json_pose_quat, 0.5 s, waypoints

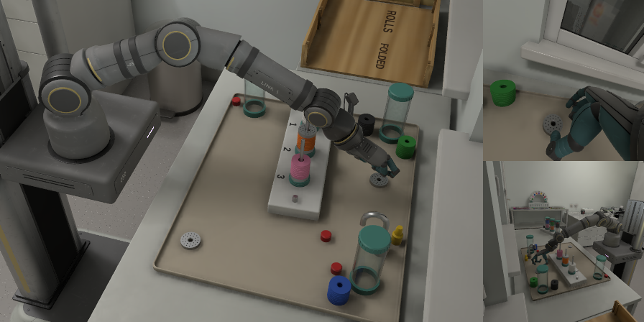R 718 121 49, 17 37 -91, 90 -44 -1, 31, tips 12 9 91, 13 69 92, 5 37 62. Base. Camera 687 -839 969, -20 68 -70, 96 28 0
{"arm": {"position": [0.718, 0.121, 0.049], "rotation": [0.115, -0.831, -0.515, -0.175], "gripper": 0.031, "thumb": [0.012, 0.009, 0.091], "index": [0.013, 0.069, 0.092], "middle": [0.005, 0.037, 0.062]}, "base": [0.000, 0.000, 0.000]}

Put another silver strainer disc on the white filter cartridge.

{"arm": {"position": [0.731, 0.125, 0.027], "rotation": [0.107, -0.841, -0.499, -0.177], "gripper": 0.032, "thumb": [0.013, 0.009, 0.091], "index": [0.012, 0.070, 0.092]}, "base": [0.001, -0.001, 0.000]}
